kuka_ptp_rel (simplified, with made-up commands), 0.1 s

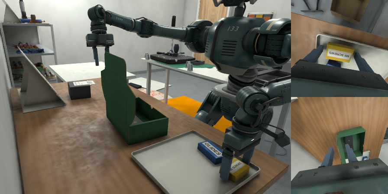R joints 96 21 -81 43 -80 95 -66, 625 -178 241, 0 26 -97, -100 0 0, 37. L joints 85 73 -106 103 84 -70 129, 405 390 23, -1 -1 -100, 99 14 -1, 99. Torso joints 356. Base. Camera 859 675 399, -44 -83 -34, -89 46 3

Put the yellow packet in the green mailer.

R: PTP_REL {A1 0.01, A2 0.05, A3 0.01, A4 0.10, A5 0.00, A6 0.00, A7 0.05}
L: PTP_REL {A1 0.02, A2 0.07, A3 0.03, A4 0.07, A5 -0.01, A6 -0.04, A7 0.01}
L: GRIP(58.8)
